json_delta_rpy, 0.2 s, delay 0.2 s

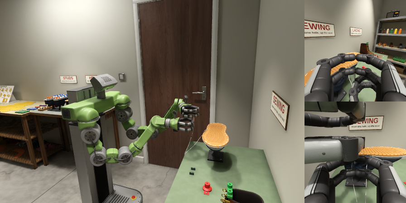R 675 70 1001, 100 8 0, 8 -100 0, 0, tips 18 -7 130, 18 5 131, -18 7 130, -18 -5 130. L 676 66 1076, 61 -79 0, -79 -61 0, 0, tips 18 7 131, 18 -7 131, -18 -7 131, -18 8 131. Base. Camera 890 -1037 1444, -40 89 -24, 92 40 -5

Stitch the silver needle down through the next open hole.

{"left": {"position": {"x": -0.8, "y": 0.9, "z": -0.9}, "thumb": {"thumb_x": 0.0, "thumb_y": 0.1, "thumb_z": -1.0}, "index": {"index_x": 0.0, "index_y": 2.0, "index_z": -1.8}, "middle": {"middle_x": 0.0, "middle_y": 1.3, "middle_z": -1.5}, "ring": {"ring_x": 0.0, "ring_y": -1.3, "ring_z": -1.7}}}
